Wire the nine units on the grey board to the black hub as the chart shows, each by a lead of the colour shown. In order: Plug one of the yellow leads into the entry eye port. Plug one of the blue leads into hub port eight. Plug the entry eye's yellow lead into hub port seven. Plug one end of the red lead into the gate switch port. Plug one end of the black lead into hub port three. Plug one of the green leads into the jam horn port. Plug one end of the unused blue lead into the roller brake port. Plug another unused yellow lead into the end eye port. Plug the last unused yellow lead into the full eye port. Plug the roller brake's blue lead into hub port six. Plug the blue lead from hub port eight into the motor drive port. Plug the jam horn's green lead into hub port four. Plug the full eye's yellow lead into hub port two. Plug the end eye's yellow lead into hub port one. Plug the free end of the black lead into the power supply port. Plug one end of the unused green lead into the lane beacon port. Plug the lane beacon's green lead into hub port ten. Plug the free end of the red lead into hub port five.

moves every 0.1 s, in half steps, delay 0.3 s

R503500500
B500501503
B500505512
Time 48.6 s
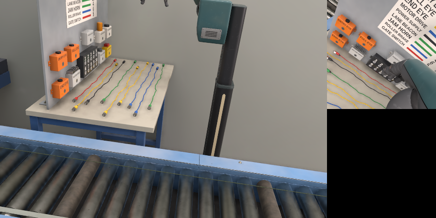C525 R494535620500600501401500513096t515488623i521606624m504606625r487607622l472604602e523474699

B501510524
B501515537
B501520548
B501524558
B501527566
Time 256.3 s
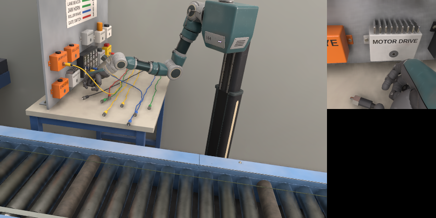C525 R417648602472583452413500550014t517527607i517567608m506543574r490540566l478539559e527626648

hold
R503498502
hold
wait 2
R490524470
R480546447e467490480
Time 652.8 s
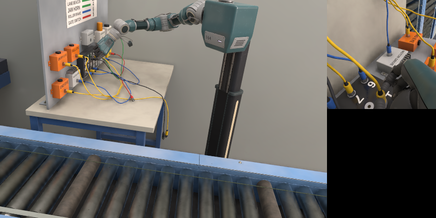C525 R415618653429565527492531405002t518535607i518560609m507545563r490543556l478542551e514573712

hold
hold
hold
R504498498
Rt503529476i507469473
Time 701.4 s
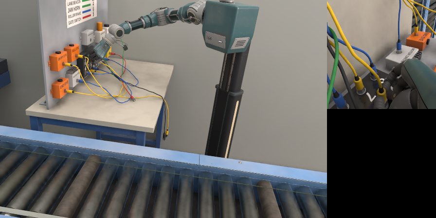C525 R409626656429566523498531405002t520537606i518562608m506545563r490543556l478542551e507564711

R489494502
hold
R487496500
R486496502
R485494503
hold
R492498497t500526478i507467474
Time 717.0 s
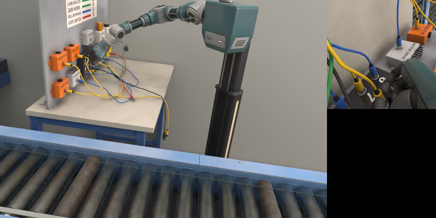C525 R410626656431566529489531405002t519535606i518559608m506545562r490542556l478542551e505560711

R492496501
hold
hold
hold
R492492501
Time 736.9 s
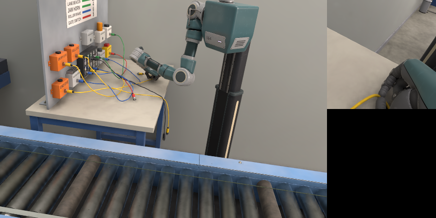C525 R499657687498591540600500506000t518537606i519552608m506545564r489542557l478542551e541626619

Rt500495500i499506500m500500502r500500502
Rt500499499m500500504r500500502
Rr500500502
Rr500500502
hold
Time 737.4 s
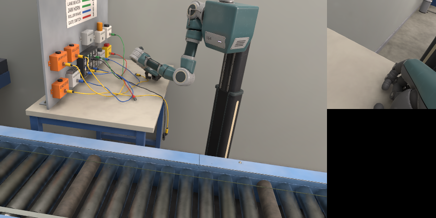C525 R499657687498591540600500506013t518527607i517567608m506543572r490541564l479539559e541626619

R503496500i500499500r500499501
R503486500e492498494
R500476500502498501500e489496492
R497472500502494501500e492496494
R494472505503486502500e505502506
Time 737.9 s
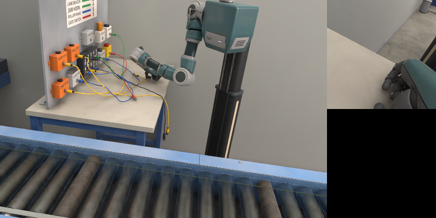C525 R499656688498591540600500506013t518528606i517567608m506544574r490540566l479540559e541626619

R488476509505474504500e524510521
R483480512508466503500e540514533
R480486513508464503500e546514545
R479490514506462505500e548512552
R479494514506462505500e549512558
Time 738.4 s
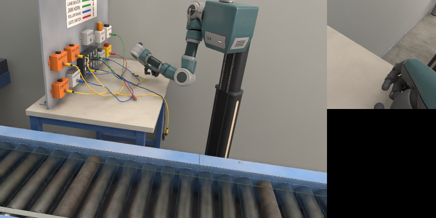C525 R495649689489590543597501523013t518528606i517566608m506544574r490540566l479540559e545627621

R479496514508462503500e547508561
R478496516508462503500e546504565
R478496516506462505500e545500570
R478498516508462506500e544498574
R481500515506466505500e539494570
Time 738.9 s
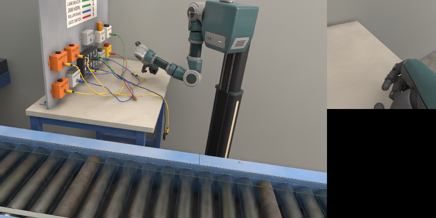C525 R488648693472586542584501554013t518528606i517566608m506544574r490540566l479540559e557629636

R484500511505474504500e529492557
R490498507503482502500e518494539
hold
hold
R501500498
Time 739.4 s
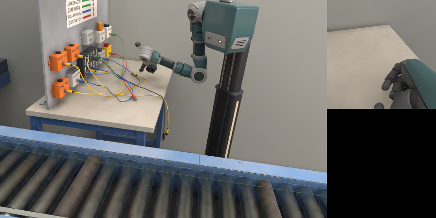C525 R483648696459583537567500574013t518528606i517566608m506544574r490540566l479540559e566628651

hold
hold
hold
hold
hold
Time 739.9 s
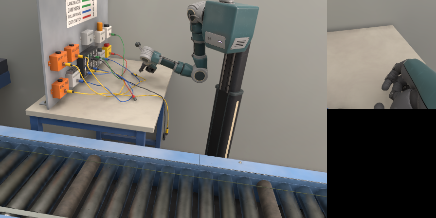C525 R483648696458583537567500575013t518528606i517566608m506544574r490540566l479540559e566628652

hold
hold
hold
R489498502500498500500
R471496505500494500500
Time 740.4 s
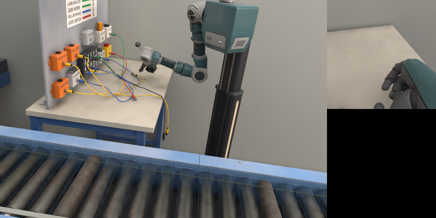C525 R483648696458583537567500575013t518528606i517566608m506544574r490540566l479540559e566628652

R452502511500492500500
R445510513500490500500
R454520510500492500500
R472528507502494501500e485498513
R489530504
R500526503500500500500
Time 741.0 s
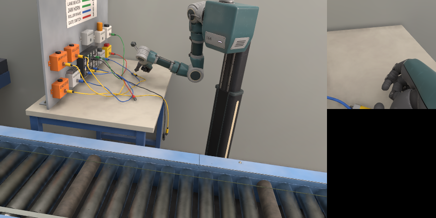C525 R472649699457583534562500578013t518528606i517566608m506544574r490540566l479540559e558629654

R508518506499510502500
R514510511500520500500
R519506517500528500500
R520506520500530500500
R517506521500528500500t498498502
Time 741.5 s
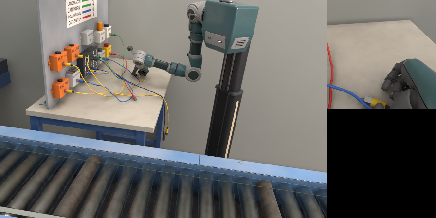C525 R470655700457583536564500577012t518528606i517566608m506544574r490540566l479540559e556629654

R517506518501526498500
R513510510500518497500t497498503
R506516502t497498503
Rt496496504
R502512497t495494504
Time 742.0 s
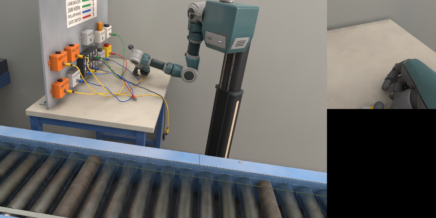C525 R475655705466583545580501559011t519529605i517566608m506544574r490540566l479540559e551629651

hold
Rt494493504
R502510497t493492504
R503498500
R501488498500498497500t493492504e502498511
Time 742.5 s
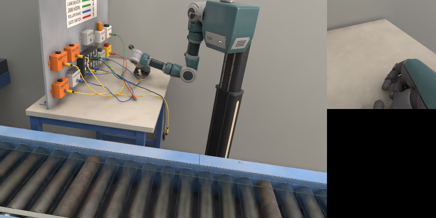C525 R475655706467583545581501558010t519530605i517566608m506544574r490540566l479540559e551629651

R495488494501486498500t494493503
R488492489501472498500
R484498485501466498500
R485502486500466500500t500501500
R490506490500478500500t502502499
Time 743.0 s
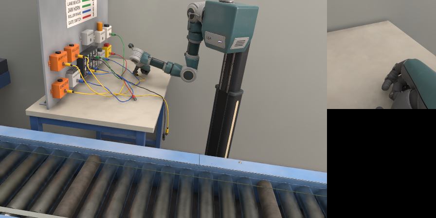C525 R474653705463583542575501566018t513522609i517566608m506544574r490540566l479540559e553629653

R498510496t502503499
R500512500t502502499
R500514500t502502499
hold
R504508501
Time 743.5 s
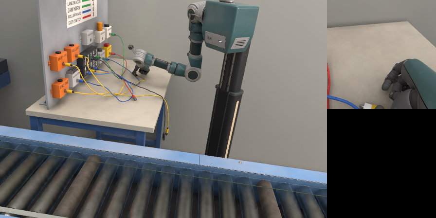C525 R471654703457583535564500577014t516526607i517566608m506544574r490540566l479540559e557628655

R506506505500504500500
R510506507500508500500
R511506508501510498500t498499502
R513508510501510498500
R510508510501508498500t497499502e498500506
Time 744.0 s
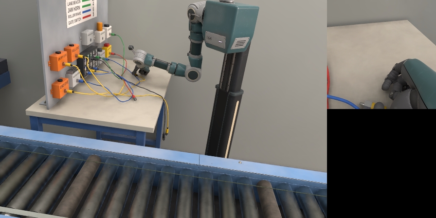C525 R472655703457583536566501576012t519528605i517566608m506544574r490540566l479540559e557629654

R510508510501508498500
R511508508501510498500t496497502
R511508506500510500500
R508510503t496497501
R504514501
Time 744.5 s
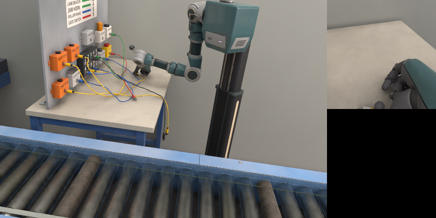C525 R474655706460583540571500571012t518528605i517566608m506544574r490540566l479540559e557629655

Rt496499501
R503514500
hold
hold
R503498500t495500501
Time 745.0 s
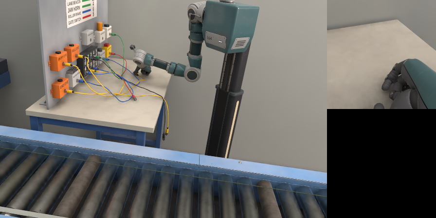C525 R475655706460582540572502569014t518527605i517566608m506544574r490540566l479540559e556629654

R500484500501500496500
R493482492502494497500t496501500
R486486479501490498500t500501501
R483492472500486500500t503501501
R481492473502484501500t503500501e500498507
R481494475502484501500
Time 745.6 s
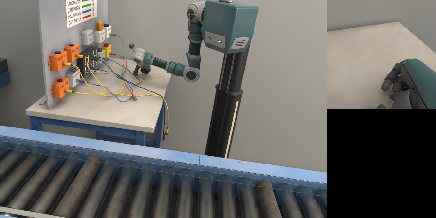C525 R473653705460583538570500572013t514527606i517566608m506544574r490540566l479540559e556629654

R481494478500486500500t501500500
R489496484
hold
R501500498
hold
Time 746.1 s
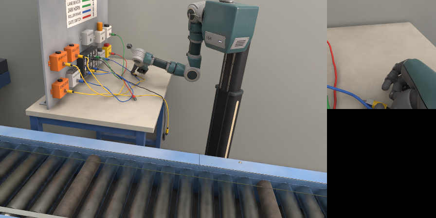C525 R468652699456583534561500579013t517528606i517566608m506544574r490540566l479540559e556629655

hold
hold
R501500498
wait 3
R505500494500504500500
R506502489500508500500
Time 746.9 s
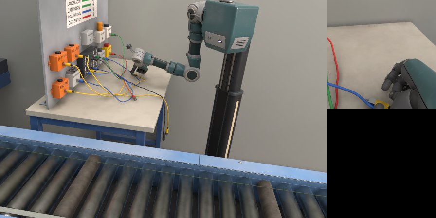C525 R468652699456583534561500579013t517528606i517566608m506544574r490540566l479540559e556629655

R504506491
R504510495
R503514500
R503516500
R502514501
R503510500
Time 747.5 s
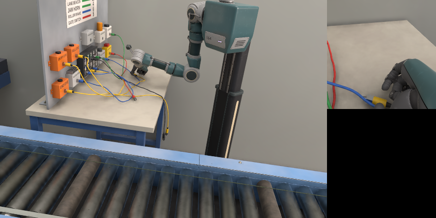C525 R469654697457583535564500577013t517528606i517566608m506544574r490540566l479540559e555629653

R503506500
hold
hold
hold
hold
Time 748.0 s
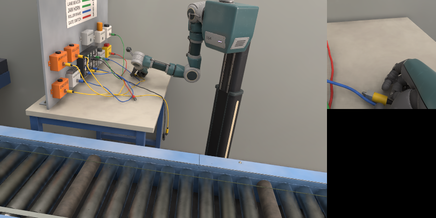C525 R469657697457583535564500577013t517528606i517566608m506544574r490540566l479540559e556629652

hold
R505498504502504501500
R510498507502508501500
R511500508500510500500
R511500508500512500500
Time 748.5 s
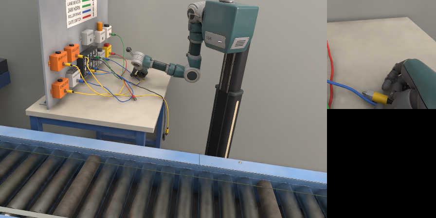C525 R469657697457583535564500577013t517528606i517566608m506544574r490540566l479540559e556629652

R512498511500512500500
R512498511500510500500
R510500510500510500500e492500507
R510500510500510500500
R512498511500510500500
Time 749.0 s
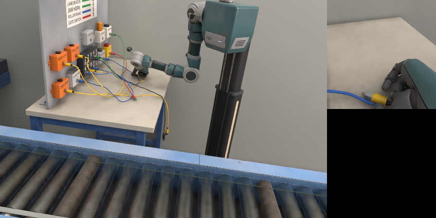C525 R471656700461583539571500571013t517527606i517566608m506544574r490540566l479540559e554629651

R513498510500510500500
R513500510500512500500
R511500508500510500500
R510498510500510500500
R510498510500510500500
